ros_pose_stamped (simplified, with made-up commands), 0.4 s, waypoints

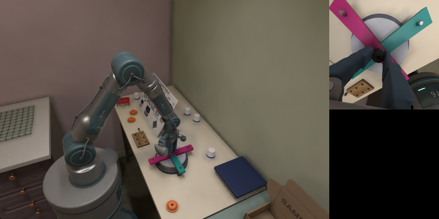R 460 127 86, 0 0 -100, -65 -76 0, 28. Base. Camera 296 -671 1022, 13 78 -61, 99 -16 0
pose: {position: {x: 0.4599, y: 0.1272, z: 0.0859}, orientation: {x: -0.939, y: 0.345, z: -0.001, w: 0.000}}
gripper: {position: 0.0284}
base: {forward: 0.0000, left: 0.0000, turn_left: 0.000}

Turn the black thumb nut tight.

pose: {position: {x: 0.4536, y: 0.1383, z: 0.0859}, orientation: {x: -0.700, y: 0.714, z: 0.002, w: 0.001}}
gripper: {position: 0.0006}
base: {forward: 0.0000, left: -0.0002, turn_left: 0.000}
